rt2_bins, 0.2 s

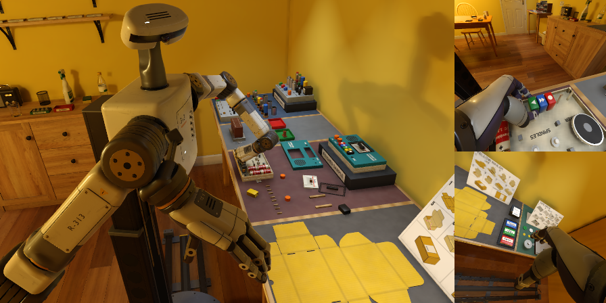R 326 -503 491, 0 0 -100, 100 0 0, 96, tips 15 -12 123, 21 106 124, 4 106 125, -13 107 122, -28 104 102. L 216 575 51, -17 57 -80, 96 29 0, 14, tips 15 -26 124, 15 -65 125, 6 -45 63, -10 -43 56, -22 -42 51. Base. Camera 408 -871 891, -16 86 -48, 99 16 -5

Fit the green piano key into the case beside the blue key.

0 128 128 128 128 128 128 0 128 128 128 128 128 128 128 128 128 128 128 128 128 128 128 128 128 128 128 128 128 253 128 128 128 128 128 128 128 128 128 128 128 128 128 128 128 128 128 128
